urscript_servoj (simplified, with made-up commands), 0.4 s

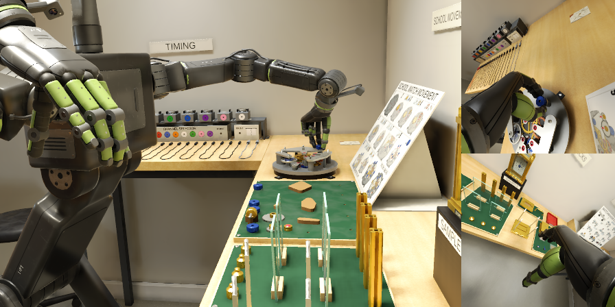R joints -16 79 58 115 86 -97 16, 350 -458 254, 0 0 -100, 100 0 0, 96, tips 15 -12 123, 21 106 124, 4 106 125, -13 107 122, -28 104 102. L joints 100 57 -112 74 76 -107 141, 459 515 65, 1 0 -100, 61 -79 0, 25, tips 15 -27 124, 24 -66 126, 6 -67 126, -10 -41 66, -22 -39 60. Torso joints 428. Base. Camera 683 -835 344, -36 91 -21, 93 35 -5
right: servoj([-0.2779, 1.3824, 1.0186, 2.0137, 1.5050, -1.6975, 0.2832])
right: rq_move(0)
right: set_thumb([0.015, -0.012, 0.123])
right: set_index([0.021, 0.106, 0.124])
right: set_middle([0.004, 0.106, 0.125])
right: set_ring([-0.013, 0.107, 0.122])
right: set_little([-0.028, 0.104, 0.102])
left: servoj([1.7421, 1.0006, -1.9610, 1.2867, 1.3340, -1.8700, 2.4678])
left: rq_move(190)
left: set_thumb([0.015, -0.027, 0.124])
left: set_index([0.024, -0.066, 0.126])
left: set_middle([0.006, -0.067, 0.126])
left: set_ring([-0.010, -0.041, 0.066])
left: set_little([-0.022, -0.039, 0.060])
set_torso([0.428])
set_base([0.000, 0.000, 0.0000])

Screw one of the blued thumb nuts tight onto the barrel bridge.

right: servoj([-0.2778, 1.3784, 1.0201, 2.0164, 1.5042, -1.6994, 0.2828])
left: servoj([1.6651, 0.8073, -1.9864, 0.7438, 1.7072, -2.0087, 2.8605])
left: set_little([-0.021, -0.039, 0.060])
set_torso([0.429])
set_base([0.000, 0.000, -0.0001])
